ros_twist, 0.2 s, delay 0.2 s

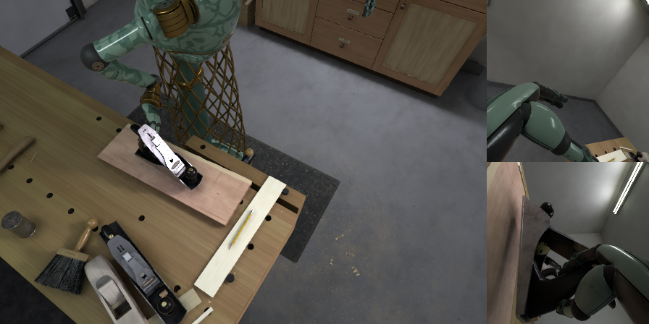R 92 -417 990, 6 -81 -58, 81 -30 50, 32, tips 1 18 103, 21 56 105, 5 69 105. L 456 118 1288, -12 -96 -27, -99 9 9, 81, tips 13 10 103, 18 -89 104, 3 -89 105. Camera 674 -752 1807, -30 45 -84, 84 54 0

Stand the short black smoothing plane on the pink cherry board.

right_twist: {linear: {x: -0.005, y: -0.002, z: -0.039}, angular: {x: -0.09, y: 0.16, z: 0.19}}
right_gripper: {position: 0.016}
right_thumb: {thumb_x: 0.000, thumb_y: 0.000, thumb_z: 0.000}
right_index: {index_x: 0.000, index_y: 0.000, index_z: 0.000}
right_middle: {middle_x: 0.000, middle_y: 0.000, middle_z: 0.000}
left_twist: {linear: {x: 0.001, y: -0.002, z: 0.000}, angular: {x: 0.00, y: 0.00, z: 0.00}}
left_gripper: {position: 0.081}
left_thumb: {thumb_x: 0.000, thumb_y: 0.000, thumb_z: 0.000}
left_index: {index_x: 0.000, index_y: 0.000, index_z: 0.000}
left_middle: {middle_x: 0.000, middle_y: 0.000, middle_z: 0.000}
